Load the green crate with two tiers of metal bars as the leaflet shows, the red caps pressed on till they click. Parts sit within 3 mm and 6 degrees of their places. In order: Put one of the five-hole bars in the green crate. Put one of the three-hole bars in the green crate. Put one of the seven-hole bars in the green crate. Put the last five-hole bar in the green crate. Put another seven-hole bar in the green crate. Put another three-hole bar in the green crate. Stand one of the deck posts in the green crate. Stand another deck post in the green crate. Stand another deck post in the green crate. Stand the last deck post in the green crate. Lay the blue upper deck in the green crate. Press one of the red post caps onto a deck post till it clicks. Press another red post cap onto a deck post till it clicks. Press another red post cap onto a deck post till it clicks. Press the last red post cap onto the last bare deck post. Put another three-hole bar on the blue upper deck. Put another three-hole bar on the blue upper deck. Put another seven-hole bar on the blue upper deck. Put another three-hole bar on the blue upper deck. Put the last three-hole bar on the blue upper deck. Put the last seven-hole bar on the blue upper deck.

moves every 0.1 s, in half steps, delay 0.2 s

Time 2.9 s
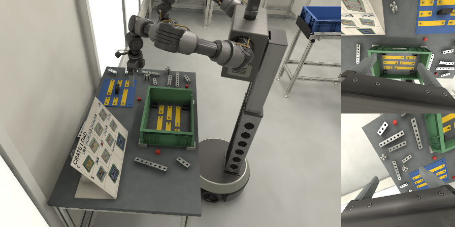C543 R500695624500600500478500403110e539613666 L470694514500600500522500598110e513610468

R501500498 L503498499 B500500565
R501498498 B500500569
L502500496 B500500574
B500500577
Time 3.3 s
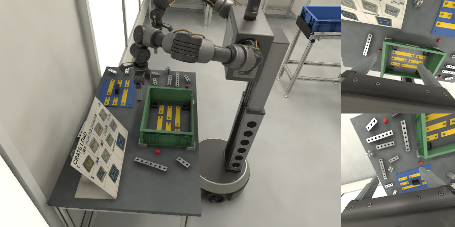C543 R490695600500600500496500400110e521613647 L482694487500600500504500600110e533610448

B500500580
B500500583
B500500582
B500500581
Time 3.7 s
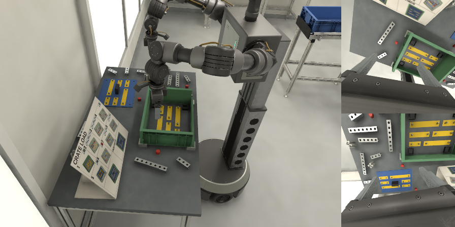C543 R485695568500600500519500402110e504613620 L504694455500600500481500598110e563610430

B500500580
B500500578
B500500575
B500500569
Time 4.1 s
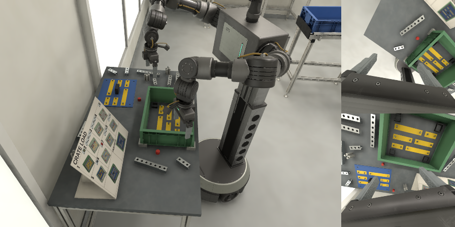C543 R488695534500600500542500409110e493613589 L533694429500600500458500591110e597610419

B500500564
B500500559
B500500551
B500500543
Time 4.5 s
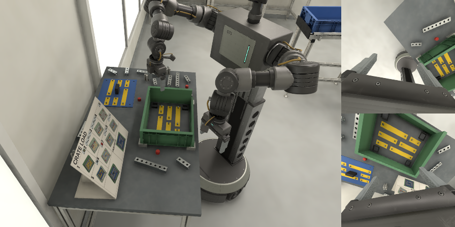C543 R496695509500600500558500419110e491613569 L559694414500600500442500581110e619610416

L497498503 B500500534
R498500504 B500500527
B500500518
R496500505 L497500503 B500500509
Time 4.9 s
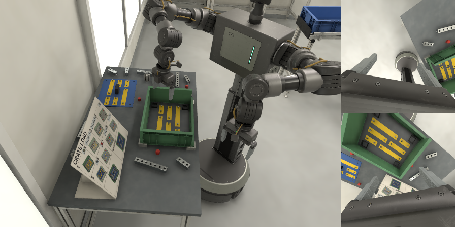C543 R505695493500600500569500427110e491613551 L580694407500600500431500573110e639610417

B504500502
B513500499
B524500499
L494504493 B535500499
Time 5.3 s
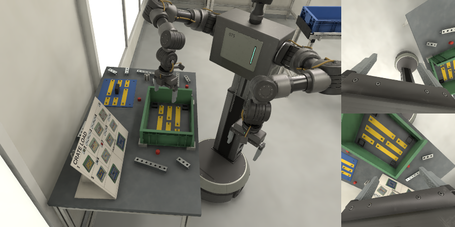C543 R506694489500600500571500430110e490613545 L584693405500600500429500570110e641610416

B544500499
B552500499
B557500500
B561500500
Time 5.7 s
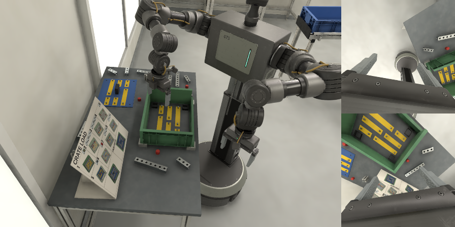C543 R494695477500600500571500430110e477613533 L572694394500600500429500570110e629610403

B561500500
B559500499
B555500500
B549500500
